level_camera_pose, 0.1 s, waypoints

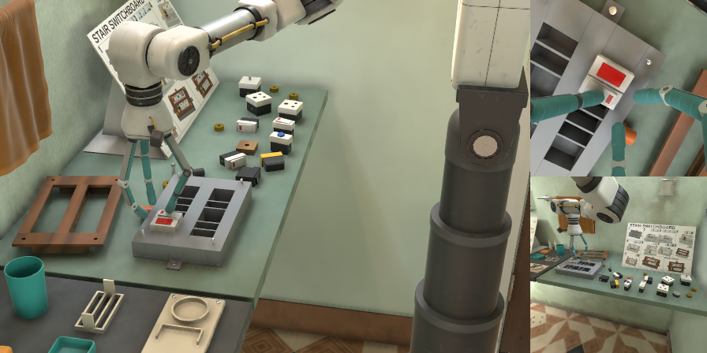R -197 717 1165, 1 100 0, -98 1 20, 36, tips 0 -24 200, 21 12 200, -21 12 199. Base. Camera 779, 0 49 87, 100 1 0
R451679541501600500402501520036t500500500i500500500m500500500 B500500500

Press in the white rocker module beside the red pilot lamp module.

R452676543500600500402500520036i500500499m501500500
